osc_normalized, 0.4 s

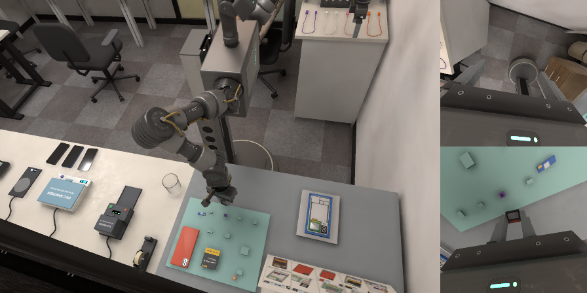R 117 -560 63, 0 -1 -100, -98 21 0, 27. L 560 303 302, 0 0 -100, 0 -100 0, 110. Base. Camera 363 -984 1128, -26 52 -81, 96 25 -14

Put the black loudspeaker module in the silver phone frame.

[0.574, 0.152, 0.020, 0.009, 0.001, 0.077, 0.56, 0.000, 0.000, 0.000, 0.000, 0.000, 0.000, -1.00, 0.000, 0.000, 0.000]
